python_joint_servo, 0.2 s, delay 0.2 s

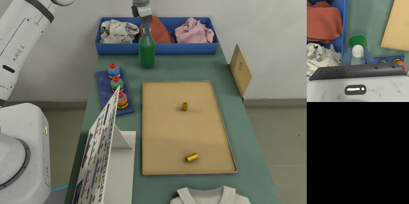R joints -40 55 56 -6 64 47, 632 456 195, 14 -1 -99, -7 -100 0, 33. Torso joints 489. Base. Camera 365 -398 720, 22 62 -75, 95 -32 1
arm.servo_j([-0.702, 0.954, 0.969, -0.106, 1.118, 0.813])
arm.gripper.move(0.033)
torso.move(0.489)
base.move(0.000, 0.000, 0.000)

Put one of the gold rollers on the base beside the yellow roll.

arm.servo_j([-0.646, 0.887, 1.100, -0.071, 1.031, 0.472])
arm.gripper.move(0.028)
